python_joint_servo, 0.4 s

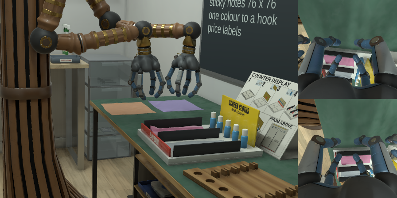R joints 10 -23 -12 125 -5 -95 44, 393 -201 159, 12 0 -99, 72 -69 9, 64, tips 0 -42 179, 42 0 179, 0 42 179, -42 0 179. L joints -33 30 -12 65 11 -99 -89, 561 -197 160, -12 -1 -99, 68 73 -9, 65, tips 0 42 179, 42 0 179, 0 -42 179, -42 0 179. Torso joints 643. Base. Camera -242 -1868 548, 35 91 -23, 94 -35 4
right.servo_j([0.171, -0.408, -0.217, 2.181, -0.088, -1.658, 0.772])
right.gripper.move(0.064)
right.move_thumb(0.000, -0.042, 0.179)
right.move_index(0.042, 0.000, 0.179)
right.move_middle(0.000, 0.042, 0.179)
right.move_ring(-0.042, 0.000, 0.179)
left.servo_j([-0.579, 0.522, -0.212, 1.131, 0.194, -1.721, -1.549])
left.gripper.move(0.065)
left.move_thumb(0.000, 0.042, 0.179)
left.move_index(0.042, 0.000, 0.179)
left.move_middle(0.000, -0.042, 0.179)
left.move_ring(-0.042, 0.000, 0.179)
torso.move(0.643)
base.move(0.000, 0.000, 0.000)

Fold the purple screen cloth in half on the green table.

right.servo_j([0.107, -0.366, -0.333, 2.139, -0.120, -1.667, 0.816])
left.servo_j([-0.458, 0.381, -0.186, 1.340, 0.155, -1.801, -1.551])
left.move_thumb(0.000, 0.041, 0.179)
left.move_middle(0.000, -0.043, 0.179)
